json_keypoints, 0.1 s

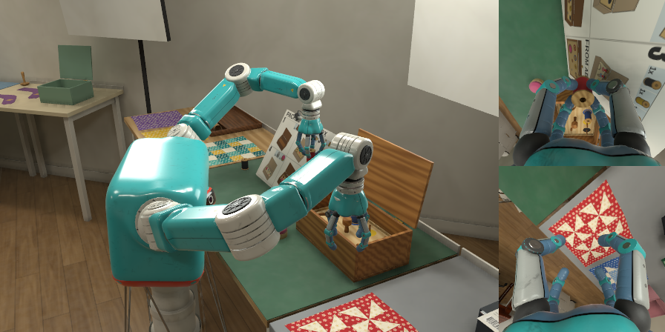R 469 -330 244, 1 0 -100, 52 -85 1, 65, tips 0 -40 123, 39 0 123, 0 39 123, -40 0 123. L 487 263 215, 1 -1 -100, 40 92 -1, 26, tips 0 19 123, 17 0 123, 0 -20 123, -22 0 123. Base. Camera 226 -1219 825, 3 92 -40, 100 -5 -3
{"right": {"points": [468.2, -329.6, 363.9, 446.6, -293.7, 243.6, 491.2, -366.5, 244.1], "thumb": [0.0, -39.6, 123.0], "index": [39.2, 0.0, 122.9], "middle": [0.0, 39.2, 123.2], "ring": [-39.9, 0.0, 123.2]}, "left": {"points": [485.9, 264.1, 334.7, 495.8, 283.9, 214.6, 477.6, 242.2, 214.8], "thumb": [0.0, 18.5, 123.3], "index": [17.4, 0.0, 122.7], "middle": [0.0, -20.4, 123.4], "ring": [-22.1, 0.0, 123.3]}, "base": [0.0, 0.0, 0.000]}

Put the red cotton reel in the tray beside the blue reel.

{"right": {"points": [468.0, -329.5, 364.1, 446.4, -293.6, 243.8, 490.9, -366.2, 244.3], "index": [39.5, 0.0, 122.9], "middle": [0.0, 39.5, 123.2], "ring": [-38.9, 0.0, 123.1]}, "left": {"points": [503.8, 213.2, 327.2, 511.1, 225.7, 207.1, 498.8, 197.7, 207.3], "thumb": [0.0, 3.7, 116.3], "index": [-0.4, 0.0, 113.0], "middle": [-3.0, 0.6, 113.3], "ring": [-0.2, 0.0, 113.2]}}
